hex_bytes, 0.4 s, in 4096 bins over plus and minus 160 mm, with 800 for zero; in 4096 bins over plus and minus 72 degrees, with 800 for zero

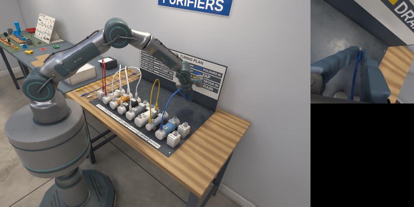R 240 626 967, 32 89 32, 88 -15 -45, 12. Base. Camera 727, 2 57 82, 100 -4 0

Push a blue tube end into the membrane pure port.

69C439487883655635FFF800800800
